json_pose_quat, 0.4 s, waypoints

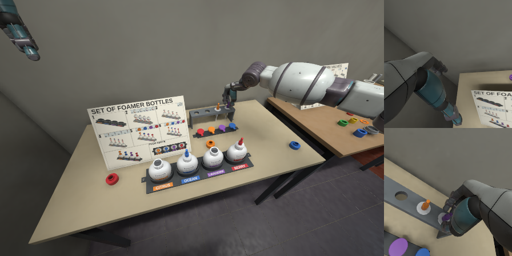R 825 -416 137, 0 0 -100, 100 0 0, 27, tips 21 33 153, 34 81 154, 9 81 154. L 700 300 501, -2 0 -100, -85 -52 1, 119, tips 21 14 152, 30 -130 154, 6 -130 154. Base. Head -14 44. Camera 214 -21 582, 70 -18 -69, -25 -97 0
{"right": {"position": [0.825, -0.416, 0.137], "rotation": [0.000, -0.706, -0.708, 0.002], "gripper": 0.027, "thumb": [0.021, 0.033, 0.153], "index": [0.034, 0.081, 0.154], "middle": [0.009, 0.081, 0.154]}, "left": {"position": [0.700, 0.300, 0.501], "rotation": [0.004, 0.872, -0.490, -0.007], "gripper": 0.119, "thumb": [0.021, 0.014, 0.152], "index": [0.030, -0.130, 0.154], "middle": [0.006, -0.130, 0.154]}, "base": [0.000, 0.000, 0.000], "head": [-0.251, 0.761]}

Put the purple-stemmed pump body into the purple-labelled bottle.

{"right": {"position": [0.824, -0.416, 0.131], "rotation": [-0.001, -0.704, -0.710, -0.001], "gripper": 0.014, "thumb": [0.021, 0.040, 0.153], "index": [0.034, 0.075, 0.154], "middle": [0.009, 0.076, 0.154]}, "left": {"position": [0.700, 0.300, 0.502], "rotation": [0.003, 0.871, -0.491, -0.004]}, "head": [-0.243, 0.758]}
